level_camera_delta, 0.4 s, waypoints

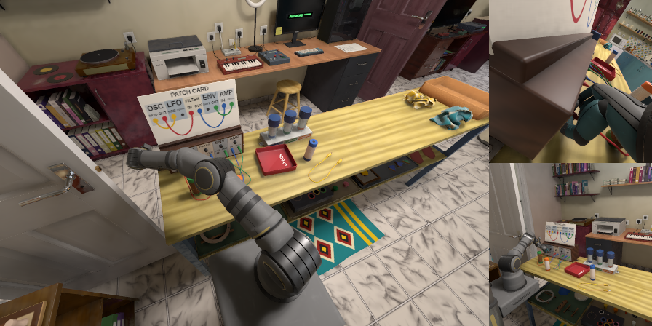R -277 627 500, -10 95 31, 95 0 32, 0, tips 13 30 89, 15 48 91, 5 37 53. Base. Camera 669, 0 77 64, 100 0 0

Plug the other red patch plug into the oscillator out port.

R502500497500500500502t500498500i500502499m500500500 B500500500
